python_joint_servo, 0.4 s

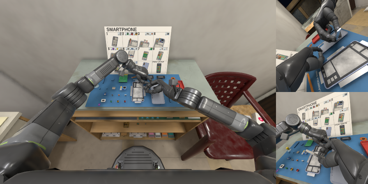R joints 37 51 -52 129 30 -45 98, 430 -53 70, 10 81 -58, 99 -10 2, 3, tips 15 38 124, 24 56 125, 6 55 125, -10 43 56, -22 41 51. L joints 67 13 -60 63 95 -71 -58, 530 -37 15, -2 -16 -99, 9 98 -16, 0, tips 32 -78 94, 29 -110 121, 5 -40 64, -10 -37 59, -22 -37 55. Torso joints 291. Base. Head 0 50. Camera 89 -1 494, 61 0 -79, 0 -100 0
right.servo_j([0.651, 0.885, -0.915, 2.251, 0.518, -0.782, 1.713])
right.gripper.move(0.003)
right.move_thumb(0.015, 0.038, 0.124)
right.move_index(0.024, 0.056, 0.125)
right.move_middle(0.006, 0.055, 0.125)
right.move_ring(-0.010, 0.043, 0.056)
right.move_little(-0.022, 0.041, 0.051)
left.servo_j([1.168, 0.232, -1.050, 1.107, 1.662, -1.239, -1.008])
left.gripper.move(0.000)
left.move_thumb(0.032, -0.078, 0.094)
left.move_index(0.029, -0.110, 0.121)
left.move_middle(0.005, -0.040, 0.064)
left.move_ring(-0.010, -0.037, 0.059)
left.move_little(-0.022, -0.037, 0.055)
torso.move(0.291)
base.move(0.000, 0.000, 0.000)
head.move(-0.002, 0.874)

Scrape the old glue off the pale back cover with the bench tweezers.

right.servo_j([0.554, 0.939, -0.904, 2.402, 0.397, -0.830, 1.807])
right.gripper.move(0.000)
right.move_thumb(0.016, 0.054, 0.118)
right.move_index(0.022, 0.047, 0.121)
right.move_middle(0.006, 0.047, 0.121)
right.move_ring(-0.011, 0.043, 0.056)
right.move_little(-0.021, 0.041, 0.051)
left.servo_j([1.170, 0.230, -1.061, 1.105, 1.649, -1.241, -1.003])
left.move_thumb(0.033, -0.078, 0.094)
left.move_index(0.028, -0.104, 0.123)
left.move_ring(-0.010, -0.038, 0.059)
head.move(-0.004, 0.872)
